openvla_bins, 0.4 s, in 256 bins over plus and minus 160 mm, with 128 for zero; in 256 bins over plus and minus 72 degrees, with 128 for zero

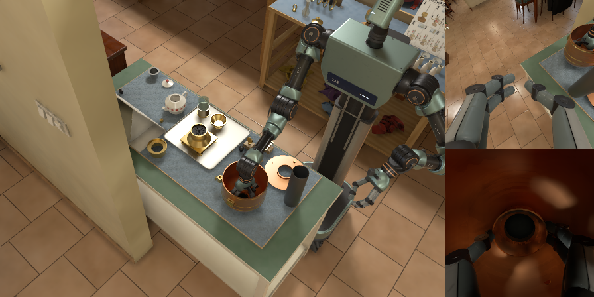R 95 217 1870, -3 60 80, -90 33 -28, 79, tips 0 -50 146, 12 47 147, -12 48 147. L 486 190 1497, -68 68 27, -30 -59 74, 15, tips 0 17 146, 12 -16 147, -12 -15 147. Base. Camera 1664, 4 -61 -80

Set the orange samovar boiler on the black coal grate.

116 97 122 129 135 137 131 128 128 128 128 128 128 128 128 128 128 128 128 128 128 128 31 128 128 128 128 128 128 128 128 128 128 128 128
